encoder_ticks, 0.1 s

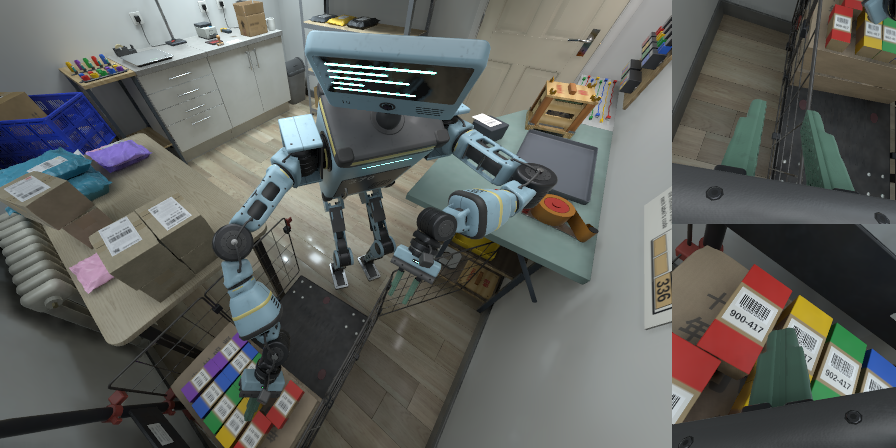R joints 109 51 -122 69 25 -49 71, 638 -572 651, 54 -58 -61, -22 -79 57, 0. L joints 122 15 -91 104 -120 56 -134, 530 -107 888, 42 -54 -73, -79 -61 0, 29. Torso joints 319. Base. Camera 724 -332 1490, -61 18 -77, 30 95 -2
3292,2626,664,2837,2335,1488,2860,0,3437,2223,1014,3233,682,2686,522,29,319,0,0,2048

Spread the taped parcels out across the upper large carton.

3287,2621,666,2823,2337,1496,2859,0,3437,2222,1014,3232,682,2686,522,29,319,0,0,2048
